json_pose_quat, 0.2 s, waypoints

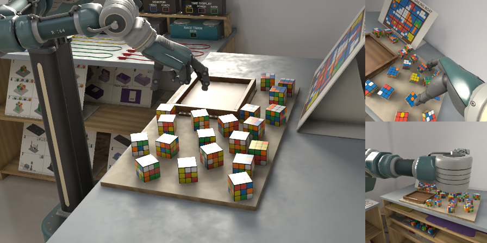R 512 -355 191, -3 21 -98, 96 28 3, 96, tips 15 -12 123, 24 105 124, 6 106 125, -10 40 66, -21 39 60. Base. Camera 942 -1360 657, -35 82 -46, 93 36 -6
{"arm": {"position": [0.512, -0.355, 0.191], "rotation": [0.075, -0.594, -0.797, -0.077], "gripper": 0.096, "thumb": [0.015, -0.012, 0.123], "index": [0.024, 0.105, 0.124], "middle": [0.006, 0.106, 0.125], "ring": [-0.010, 0.040, 0.066], "little": [-0.021, 0.039, 0.060]}, "base": [0.000, 0.000, 0.000]}

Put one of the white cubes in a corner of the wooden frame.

{"arm": {"position": [0.542, -0.322, 0.171], "rotation": [0.066, -0.523, -0.847, -0.067], "middle": [0.005, 0.106, 0.125]}}
